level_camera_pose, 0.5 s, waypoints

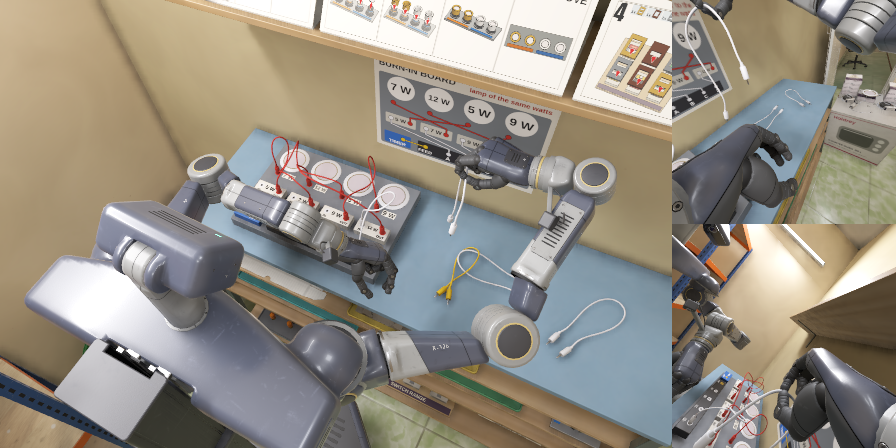R 168 821 632, -57 76 31, -67 -65 35, 0, tips 18 39 106, 19 51 108, 6 45 63, -11 43 56, -22 42 51. L -7 1022 495, 16 87 -47, -94 0 -34, 24, tips 15 -27 124, 24 -66 125, 6 -66 125, -10 -40 66, -21 -39 60. Base. Camera 1202, -8 83 55, 100 9 0
R542705408443576531433435535000t500500500i500500500m500500500r500500500l500500500 L498756374516587453406500466024t500500500i500500500m500500500r500500500l500500500 B500500500

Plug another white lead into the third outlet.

R542706408443576531433435536000t501507496i502493495 L498756374517587453406500466025l500500499
